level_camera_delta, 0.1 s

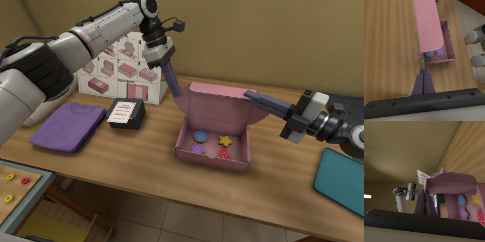R 195 306 392, -73 6 68, -3 99 -12, 2. L -19 359 482, 31 94 -16, -24 -8 -97, 2. Base. Head 13 46. Camera 1374, 0 72 69, 100 0 0

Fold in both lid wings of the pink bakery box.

R499507498518500496498 L500500500499499500498 B500500500 E500500
